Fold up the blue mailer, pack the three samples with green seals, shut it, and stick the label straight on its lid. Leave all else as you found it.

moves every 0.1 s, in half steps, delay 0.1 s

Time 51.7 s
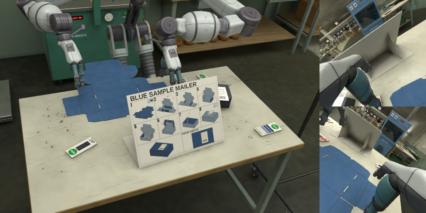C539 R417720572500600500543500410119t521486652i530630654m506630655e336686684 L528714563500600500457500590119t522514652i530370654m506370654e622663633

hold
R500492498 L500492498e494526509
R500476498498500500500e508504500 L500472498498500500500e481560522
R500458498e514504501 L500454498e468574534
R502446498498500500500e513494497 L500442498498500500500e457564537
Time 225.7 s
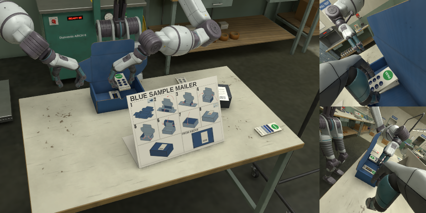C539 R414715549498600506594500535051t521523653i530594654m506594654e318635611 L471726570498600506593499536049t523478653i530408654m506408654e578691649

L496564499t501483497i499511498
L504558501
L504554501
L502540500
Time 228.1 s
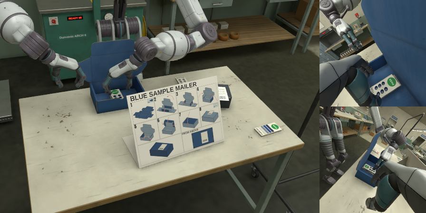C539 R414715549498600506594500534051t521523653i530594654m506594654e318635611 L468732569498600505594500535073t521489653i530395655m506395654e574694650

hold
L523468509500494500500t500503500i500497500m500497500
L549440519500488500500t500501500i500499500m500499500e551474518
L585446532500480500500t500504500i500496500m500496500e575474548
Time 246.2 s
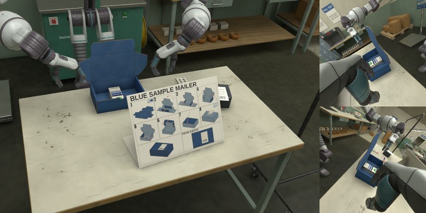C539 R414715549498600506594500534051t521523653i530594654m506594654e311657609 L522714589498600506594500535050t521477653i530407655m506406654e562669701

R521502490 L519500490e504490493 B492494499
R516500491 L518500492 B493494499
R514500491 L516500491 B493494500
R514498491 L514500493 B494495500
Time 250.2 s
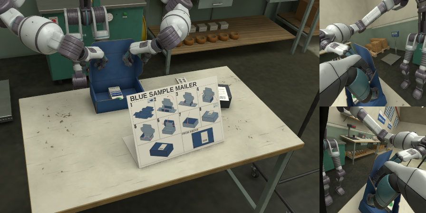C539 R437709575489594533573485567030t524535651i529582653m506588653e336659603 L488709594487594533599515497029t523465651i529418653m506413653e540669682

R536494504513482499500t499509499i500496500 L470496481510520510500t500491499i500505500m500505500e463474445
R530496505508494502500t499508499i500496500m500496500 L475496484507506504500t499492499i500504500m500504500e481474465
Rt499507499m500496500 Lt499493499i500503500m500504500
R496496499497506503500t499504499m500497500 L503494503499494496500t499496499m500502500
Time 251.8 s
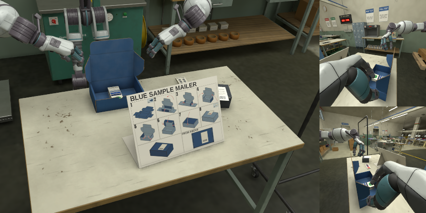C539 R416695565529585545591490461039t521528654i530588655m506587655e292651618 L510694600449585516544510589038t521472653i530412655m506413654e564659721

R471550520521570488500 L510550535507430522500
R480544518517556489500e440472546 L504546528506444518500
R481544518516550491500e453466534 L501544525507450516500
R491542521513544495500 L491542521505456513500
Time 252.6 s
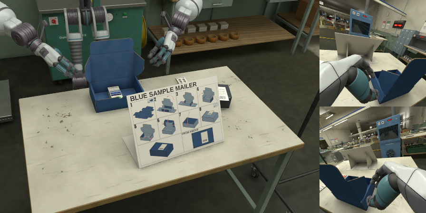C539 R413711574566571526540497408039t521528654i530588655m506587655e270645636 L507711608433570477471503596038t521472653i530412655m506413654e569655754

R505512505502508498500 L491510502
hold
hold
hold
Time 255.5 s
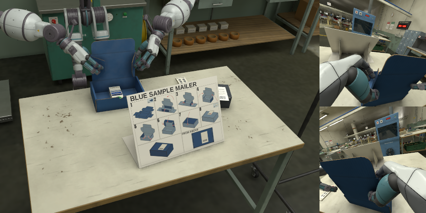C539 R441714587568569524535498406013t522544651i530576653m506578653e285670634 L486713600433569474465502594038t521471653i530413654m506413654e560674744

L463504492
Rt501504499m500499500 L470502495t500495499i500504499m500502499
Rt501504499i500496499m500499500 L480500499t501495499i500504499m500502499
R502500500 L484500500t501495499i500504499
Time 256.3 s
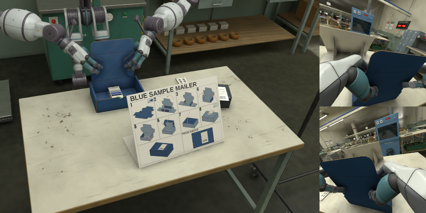C539 R441714587568569524535498406005t521547651i530573653m506573653e285670634 L476714598433569474465502594022t522461652i530419654m506418654e555682740

Rt501505499i500494499m500499500 L499500506t501494499i500505499
Ri500494498 L497500505t501494499i500505499m500503500
Rt501506499m500498500 Lt500494499i500506499m500503500
Rt501507498i500493498m500498500 Lt500494499i500506499m500503499
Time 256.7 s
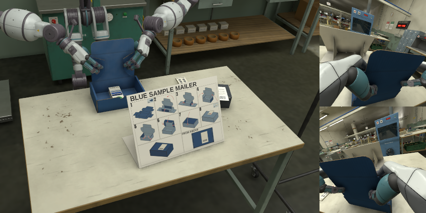C539 R441714587568569524535498406005t521547651i530573653m506572653e285670634 L476714599433570474465502594015t522457651i530422653m506421654e556681741

Rt501508498i500492498m500497500 L500500500t500494499m500503499
Rt501511497i499490497m500497499 Lt501494499i500505499m500503500
Rt502514495i499488496m500496498
Rt502516494i499487495m500496498 Lt501494499i500505499m500502500
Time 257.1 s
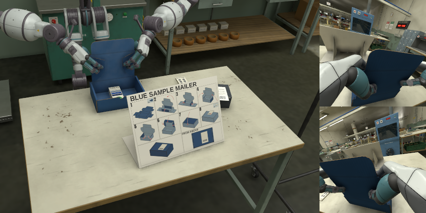C539 R441714587568569524535498406004t522548652i530573654m506571653e285670634 L475714599433569474465502594008t522454651i530426653m506424653e556681741

Rt502514495i500488496 Lt501494498i500506498m500502499
Rt502515494i500487495 Lt501493498m500502499
Rt502517493i500485494m501494497 Lm500502500
Rt502520492i499483493
Rt503522491i499482493m500493497 Lt501492498i500507499m500502500
Rt503523491i500481493m500492497 Lt502488496i500509497m500503499
Lt502485495i499511497
Rt502517494i500486495m500494498 Li499511496
Rt500506498i499495498m500498499 Lt502484494i499511496m500503498
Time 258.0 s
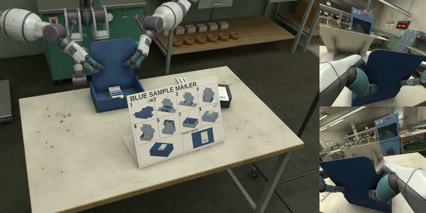C539 R441714587568569524534498406002t522548652i531572654m506570653e285670634 L476714599433569474465502594005t522453651i530427654m506428653e556681741

Rt499500500i499500500m500501500 Lt503481493i500513495m500504498
Ri499501500 Lt503482493
Rt500499500i499501500m500501500 Lt502484494i500511496
Ri499501499m500501499 Lt503482493i500513495
Rt500497499i499503499m500503499 Lt503479491i500515494m501505498
Rt500490500i500508500m500508500 Lt503480492
Rt500486500i501511500m500510501 Lt503479491
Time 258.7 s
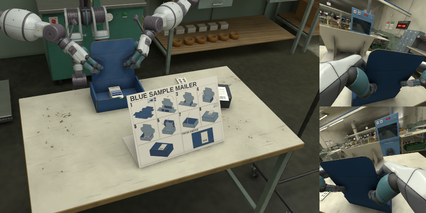C539 R441714587568569524535498406008t522546652i529576654m506573653e285670634 L476714599433569474465502594004t522452651i530427654m506428653e556681741

Rt500489502i501510501 L500500500t503478491i499516494m500506497
Rt500495501i501507500m500504501 Lt502484494i499512496m500504498
Ri501504501m500501501 Lt502487495i499510496
hold
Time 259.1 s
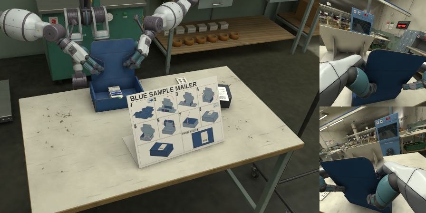C539 R441714587568569524535498406032t521533653i530588654m506583654e285670634 L476714599433569474465502594004t522452651i530427654m506428653e556681741

Ri501499500 Li500511496
Ri500497500 Lt502485495i500512496m500505498
Ri500496500
R498500500i500496500
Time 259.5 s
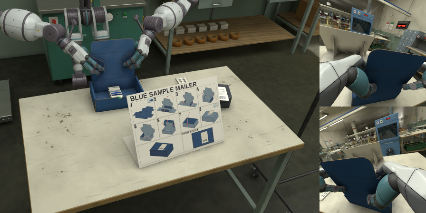C539 R441714587568569524535498406033t522533653i531590655m506583654e285670634 L476714599433569474465502594004t522452651i530427653m506428653e556681741

R489498495i500496500
R477496491
R464492488i499497500
R453490483
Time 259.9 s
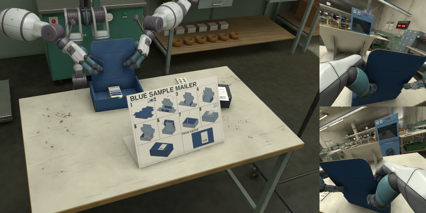C539 R439714586568569524535498406031t522533653i530586655m506583654e284669635 L476714599433569474465502594004t522452651i530427654m506428653e556681741

R439488478
R430480476496500501500i500498499m500498500
R439444488479504501500t500503501i500499500m500495500
R455408506461508501500t500503500m500495500e449474544
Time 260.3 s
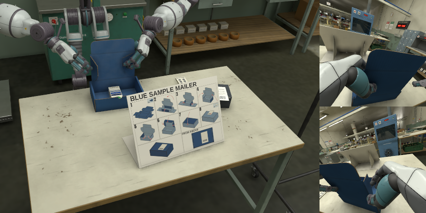C539 R426711581568570523535497406030t522533653i530584655m506583654e275659638 L476714599433569474465502594004t522452651i530427654m506428653e556681741

R465390519451512501500t500504500i500501500m500495500e452484549 Lt503482493i499514495m500506497
R469384520444512502500t500505500m500495500 Lt503483494i500513496m500506498
R492398527444512502500m500495500
R525420536444512502500t500504500m500495500 Lt502485495i500512496
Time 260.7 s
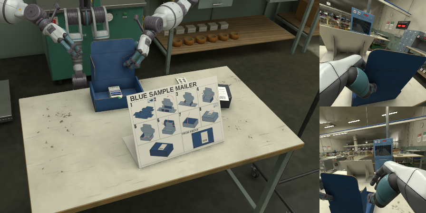C539 R418690582567574494528467410023t522537653i530584654m506576655e265655647 L476714599433569474465502594004t522452651i529427654m506428653e556681741

R561448549445512500500t500504500m500495500e552602508
R588468557445512500500t500504500m500495500e584634499
R602478558447512500500t500504500m500495500e612652503
R604486558449512499500t500504500m500495500e626654514 Lt503483494i499513496
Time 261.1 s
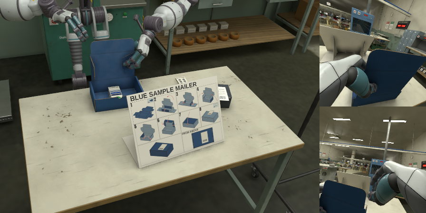C539 R428677590564566460522434428015t522542653i530584654m506570655e273673649 L476714599433569474465502594004t522452652i530427654m506428653e556681741

R606494549457510498500t500504500m500496500e629636519 Lt503479492i499516494m500508497
R609518535473506500500t499504500e628610515 Lt502483494i499513496m500506498
R594524519488502499500t499504500e603574507 Lt503480493i500515495m501507497
R552516508496500499500t500504500 Lt503483494i500513495m501506497
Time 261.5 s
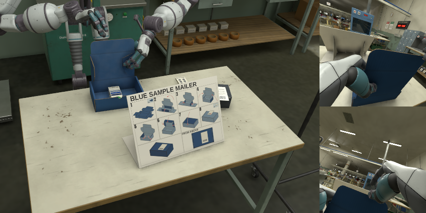C539 R450676600560551438519416449007t522547653i530584654m506565655e300701652 L476714599433569474465502594004t522452652i529427654m505428653e556681741

Rt500502499i500499500m500499499 Lt503480492i500515494m501507496
Rt501510496i500492498m500496498 Lt503477491i499517493m500508496
Rt500502500i500498500m500499500 Lt503474489i499518493m500509496
Ri500497501m500501501 Lt503476490i499517493m500508496
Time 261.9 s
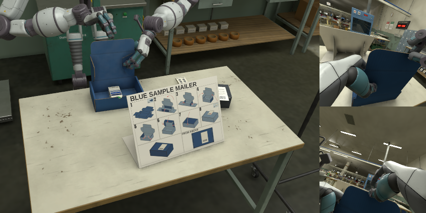C539 R456678601560550437519415450001t522552652i530582654m506564654e307705652 L476714599433569474465502594004t522452652i530427654m506429653e556681741

hold
Rt500489500i500493500m500509500 Lt504475489i500518493m501509496
Rt500486500i500497500m500513500
Rt500487500i500501500m500513500
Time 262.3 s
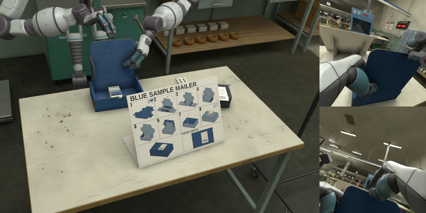C539 R456678601560550437519415450001t522550653i530578655m506566655e307705652 L475714599433569474465502594003t522452652i529427654m506429653e556681741

Ri500503500
hold
hold
Rt500499500
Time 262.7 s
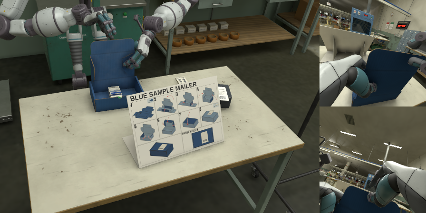C539 R456678601560550437519415450020t522538653i530579655m506579655e307705652 L476714599433569474465502594003t522452652i529427654m507428653e556681741

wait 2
Rt500503500i500497500m500496500
Rt500504500i500495500m500495500
Rt500504500i500495500m500495500
Rt500504500i500494500m500494500
Rt500504500i500494500m500495500
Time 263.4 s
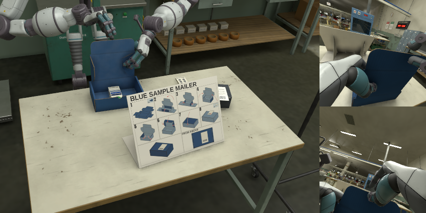C539 R456678601560550437519415450013t522541653i530575655m506574655e307705652 L476714599433569474465502594003t522452652i529427654m507428653e556681741

Ri500494500m500494500
Rt500504500i500494500m500494500
Rt499504500i500495500m500495500
Rt499504500
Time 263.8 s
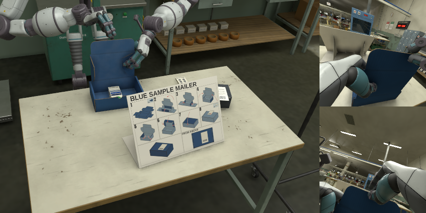C539 R456678601560550437519415450002t522545653i530568655m506567655e307705652 L476714599433569474465502594003t522452652i529427654m507428653e556681741

Rt500504500
Rt500504500
Rt501506498i500495498m500498499
Rt502516494i500488495m501494497
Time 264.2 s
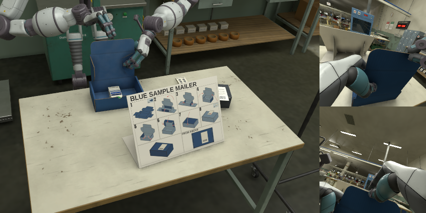C539 R456678601560550437519415450000t521549653i530565655m506564655e307705652 L476714599433569474465502594003t522452652i529427654m507428653e556681741

Rt502520492i499485494m501493496
Rt502513495i499490496m500497498
R502500492500502500500t501504498i500496498m500501500
R507498479500506500500t500499500i501499499m500502501
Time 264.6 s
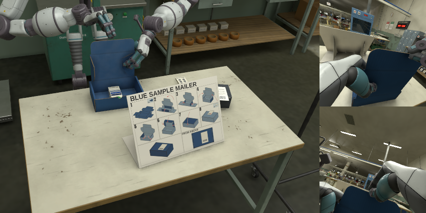C539 R456678601560550437519415450000t521552652i529564655m506561653e307705652 L476714599433569474465502594003t522452652i529427654m507428653e556681741

R509500471500506500500 Lt502481492i500515494m500508496
R510506476500504500500i500499500 Lt502484494i500513495m500507497
R505508485i500497500m500499501 Lt502483494
Ri500498499m499500500 Lt502480492i499516494m500508496
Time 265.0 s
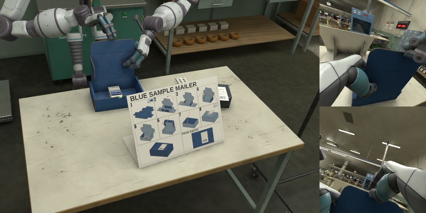C539 R458679596558550435517415450000t521550652i530565655m506563654e310706652 L476714599433569474465502594004t522452652i530427654m506428653e556681741

Rt501503499i500494499m500497500 Lt502477491i499518493m500509496
Rt501504499m500498499 Lt503475489i499519492m500510495
R500502498
R501508494502500500500 Lt503476490
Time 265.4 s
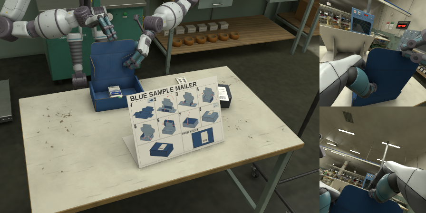C539 R458679595558550435517415450000t521549653i531563655m506562655e310706652 L476714599433569474465502594003t522452652i529427654m506429653e556681741

R503518488507500504500t501505499i499496498e500494490
R506522483517500506500e506486475
R508522475530500511500m500495498e514476456
R511518470542500514500t502507498e523468442
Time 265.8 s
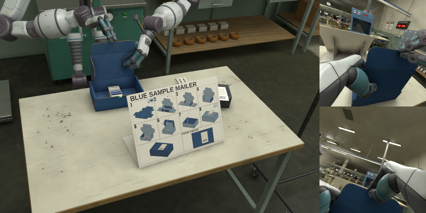C539 R458681593557554438518418445000t520548653i530560654m506568656e311705649 L475714599433569474465502594003t522452652i529427654m506429653e556681741

R511514468549500517500t502509498i499497499m501489496e530460433
R511512470551500518500t502510497e534458432
R511518472551500518500i499496498e537460437 Lt502478491i501518493m501508496
R511524470553500520500t503511497i500495498m501487495e542464442 Lt501484494i501513495m501506497
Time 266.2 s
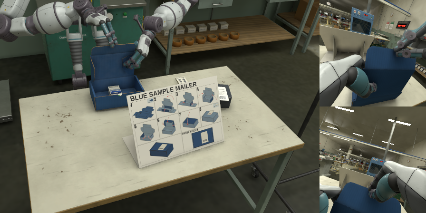C539 R460682588550576458525441423000t520548653i530560654m505572658e317697636 L475714600433569474465502594003t522452652i529427654m506429653e556681741

R512530466557500521500t503511496i500494497m501486494e550464444 Lt501481493i500515495m501507497
R515538460561502522500t503512496i500493497e556462445 Lt502478491i499516494m500508496
R516544456565502523500t503513495m501485493 Lt501480493i499514495m500507497
R511528468544500516500t503514495i499493497 Lt502477491i500515494m500508496
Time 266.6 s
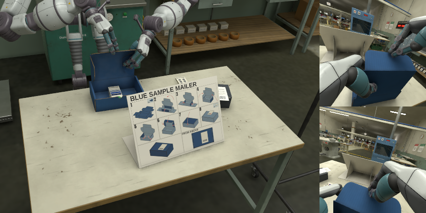C539 R462687582539592492531479407000t520548653i530560654m505573659e326689624 L475714600433569474465502594004t522453652i530428654m506429653e556681741

R503496495492500498500t503516495i499493497 Lt503474489i500517493m500509496
R494474519450500485500t503518494i499493497m501487494 Lt502474489
R488466534437500480500t504518494
R491472533447500482500t504517495
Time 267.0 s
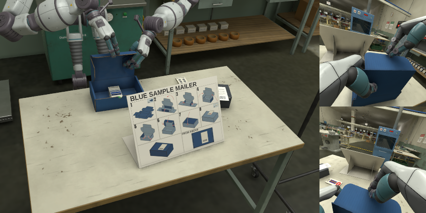C539 R463687580538592494531481407000t519548653i530558653m506565655e328688622 L476714599433569474465501594003t522453652i530428654m505430653e556681741

R496488518472500489500t504512497i500496499m500497499e473516527 Lt502476490i499516494m501508496
Rt503507499i500499500m500499500e488502508 Lt501483494i499512496m501506497
hold
Rm500498499
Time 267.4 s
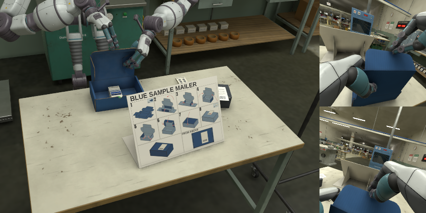C539 R462683583545585473529457414000t519549653i530560654m506561654e322692628 L476714599433569474465502594003t522453652i529427654m506429653e556681741

Rt503507498m500497499 Lt501480492i500514494
Ri499496498 Lt501483494i500512496e507490495
Le517472489
Li500512496e524458485
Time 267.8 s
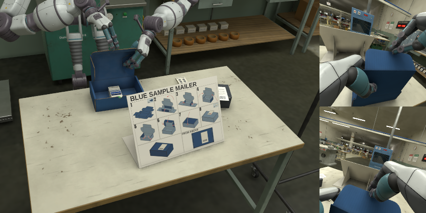C539 R462683583545585473529457414000t519549653i530561654m506562654e322692628 L476714599433569474465502594004t522453652i529427654m506429653e556680741

Lt501482493i500513495e526454483
Ri500497499 Lt501483494i500512496e525454481
Lt501481493i500513495e523456481
Lt501478491i499515494m501507496e519458482
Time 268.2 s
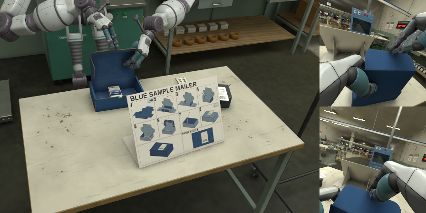C539 R462683583545585473529457414000t519548653i530559654m506561654e322692628 L476714599433569473465502594004t522453652i530428654m506429653e562671738

Lt501483494i499512496m500506497e517458481
Lt501480492i499514495m500507497e517458481
Lt501483494i500512496m500506498e515460481
Lm501506497e515462481
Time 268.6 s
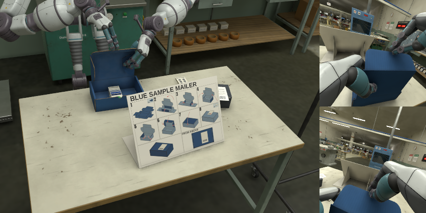C539 R462683583545585473529457414000t519548653i530560654m506561654e322692628 L476714599433569473465502594004t522453652i529428654m506429653e565662734

L500502500t501480492i500514494m501507496e513462480
Lt501483494i500512496m501506497e511462480
Lt501480492i500514495m500507497e509462479
Lt501481493i500512495m500506497e509464479
